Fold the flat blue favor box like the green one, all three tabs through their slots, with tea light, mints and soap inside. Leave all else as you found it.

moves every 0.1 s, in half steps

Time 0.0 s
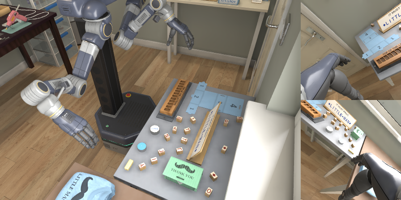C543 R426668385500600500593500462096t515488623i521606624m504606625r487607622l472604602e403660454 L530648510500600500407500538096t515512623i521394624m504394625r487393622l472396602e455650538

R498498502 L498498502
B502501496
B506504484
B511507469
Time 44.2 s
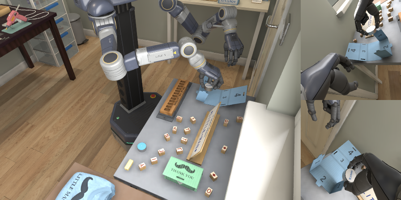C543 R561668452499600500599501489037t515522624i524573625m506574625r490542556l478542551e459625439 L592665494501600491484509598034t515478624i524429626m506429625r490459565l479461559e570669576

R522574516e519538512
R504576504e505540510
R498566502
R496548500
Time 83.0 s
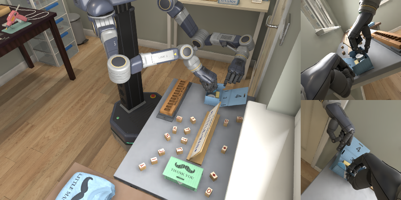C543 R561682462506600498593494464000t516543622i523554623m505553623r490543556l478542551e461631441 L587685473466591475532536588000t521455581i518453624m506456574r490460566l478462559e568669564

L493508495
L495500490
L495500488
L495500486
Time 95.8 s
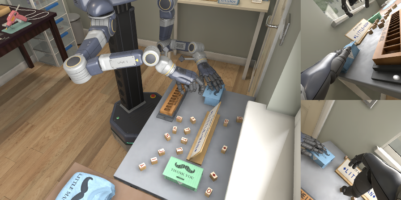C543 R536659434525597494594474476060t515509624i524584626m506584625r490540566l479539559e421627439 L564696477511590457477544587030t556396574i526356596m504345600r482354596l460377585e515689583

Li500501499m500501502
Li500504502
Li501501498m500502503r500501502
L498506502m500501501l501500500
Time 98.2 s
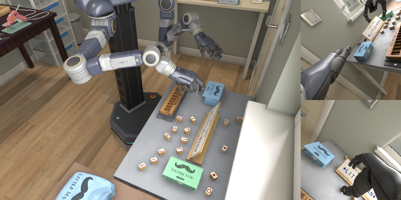C543 R536659434525597494594474476060t515509624i524584626m506584625r490540566l479539559e421627439 L564669509514594469460534585029t556396574i527357597m504347602r483358601l460377585e513689582

hold
hold
hold
hold
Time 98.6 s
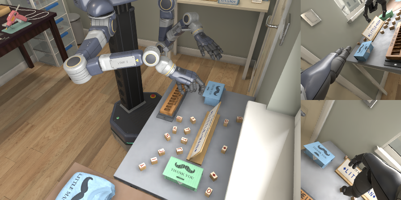C543 R536659434525597494594474476060t515509624i524584626m506584625r490540566l479539559e421627439 L564669509514594469460534585029t556396574i527357597m504347602r483358601l460377585e513689582

done
